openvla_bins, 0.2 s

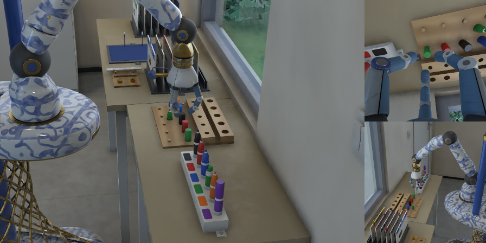R -2 -36 1592, -2 86 50, 51 -42 75, 35, tips 0 -25 146, 22 13 147, -22 13 146. Base. Camera 867, 3 -87 -49

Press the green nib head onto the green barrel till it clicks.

119 115 162 125 131 130 62 128 128 128 128 128 128 128 128 128 128 128 128
